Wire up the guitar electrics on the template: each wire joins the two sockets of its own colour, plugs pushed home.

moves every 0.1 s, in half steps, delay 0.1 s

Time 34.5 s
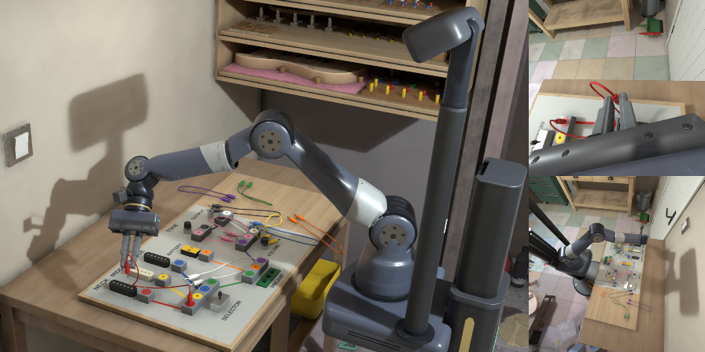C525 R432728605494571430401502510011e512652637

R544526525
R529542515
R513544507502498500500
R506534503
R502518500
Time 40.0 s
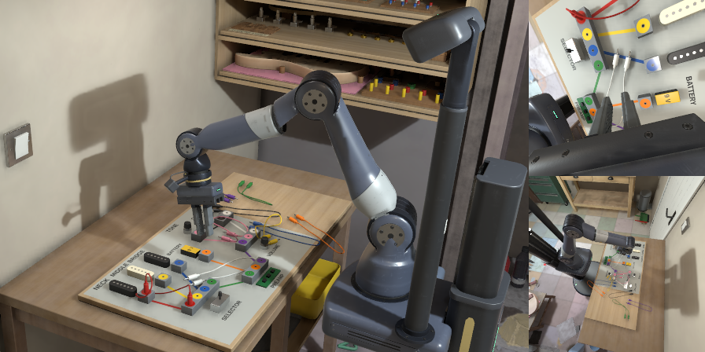C525 R476726644518596480416525548017e538627639

R596500579555522474500
R594500578557520476500
R592502578555516478500
R583514571550514479500
R568530558542510484500
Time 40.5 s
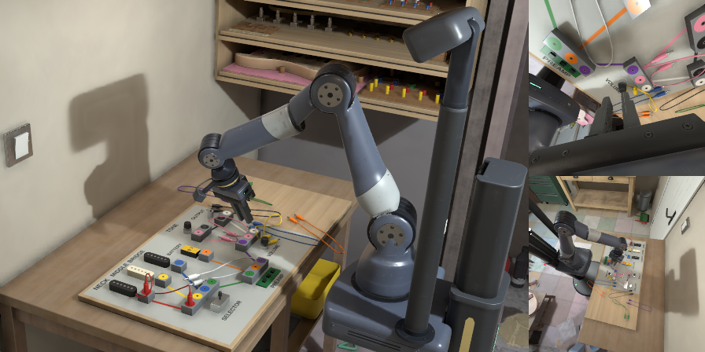C525 R501726666540589522433512573017e545623637

R546546537527506489500
R524558519515502494500
R509554507
R504536500
R504520500
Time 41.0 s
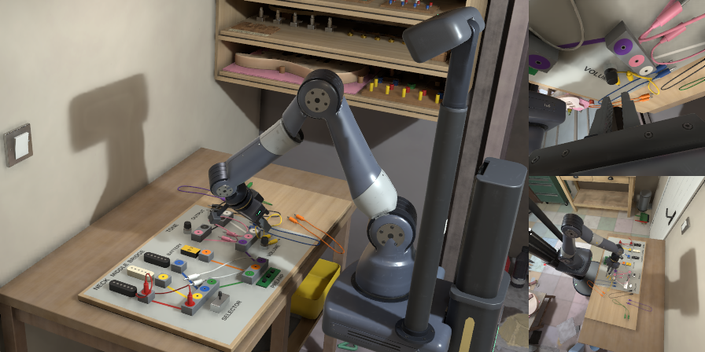C525 R512738675549578539437500578017e537628639

R502508500
hold
hold
R507502507
R517506514
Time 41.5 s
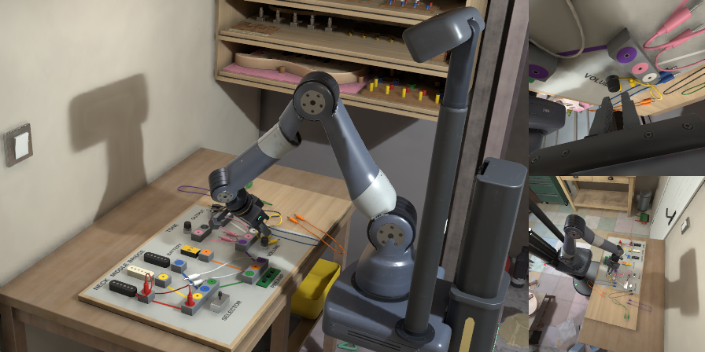C525 R512741675549578539437500578017e536629640

R528512523500502500500
R533516530
R528516523
R519512514
R509516507
